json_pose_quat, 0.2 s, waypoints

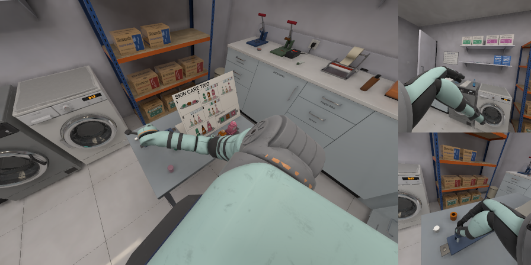R 560 -194 89, 52 30 -80, 50 -87 0, 2, tips 13 28 105, 13 49 106, 6 37 57. L 285 454 470, 65 -61 -46, -76 -51 -40, 81, tips 13 10 103, 18 -89 104, 3 -89 105. Base. Head -49 51. Camera 45 -55 657, 41 -47 -78, -75 -66 1
{"right": {"position": [0.560, -0.194, 0.089], "rotation": [0.081, -0.918, -0.243, -0.303], "gripper": 0.002, "thumb": [0.013, 0.028, 0.105], "index": [0.013, 0.049, 0.106], "middle": [0.006, 0.037, 0.057]}, "left": {"position": [0.285, 0.454, 0.470], "rotation": [0.074, 0.701, -0.489, 0.514], "gripper": 0.081, "thumb": [0.013, 0.010, 0.103], "index": [0.018, -0.089, 0.104], "middle": [0.003, -0.089, 0.105]}, "base": [0.000, 0.000, 0.000], "head": [-0.848, 0.891]}

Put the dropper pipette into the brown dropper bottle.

{"right": {"position": [0.559, -0.195, 0.118], "gripper": 0.000, "thumb": [0.013, 0.037, 0.102], "index": [0.015, 0.040, 0.103], "middle": [0.005, 0.037, 0.055]}, "head": [-0.847, 0.891]}
